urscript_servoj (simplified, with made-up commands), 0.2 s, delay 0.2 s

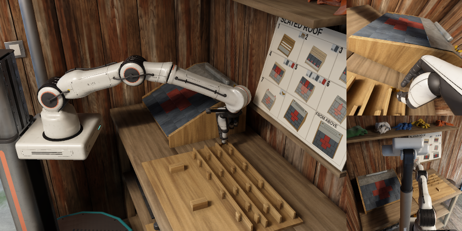R joints 2 67 44 7 97 -142, 752 103 57, -1 1 -100, -19 98 1, 5, tips 21 48 177, 22 85 178, 9 62 106, -14 58 93, -31 56 84. Torso joints 575. Base. Camera 689 -1356 928, -9 88 -46, 100 8 -4
servoj([0.0348, 1.1678, 0.7685, 0.1251, 1.6972, -2.4831])
rq_move(246)
set_thumb([0.021, 0.048, 0.177])
set_index([0.022, 0.085, 0.178])
set_middle([0.009, 0.062, 0.106])
set_ring([-0.014, 0.058, 0.093])
set_little([-0.031, 0.056, 0.084])
set_torso([0.575])
set_base([0.000, 0.000, 0.0000])

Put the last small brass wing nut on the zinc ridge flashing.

servoj([0.0360, 1.1713, 0.7881, 0.1378, 1.6734, -2.4880])
set_index([0.022, 0.086, 0.178])
set_middle([0.009, 0.062, 0.105])
set_ring([-0.014, 0.057, 0.093])
set_little([-0.030, 0.056, 0.084])
set_base([0.000, 0.000, 0.0001])
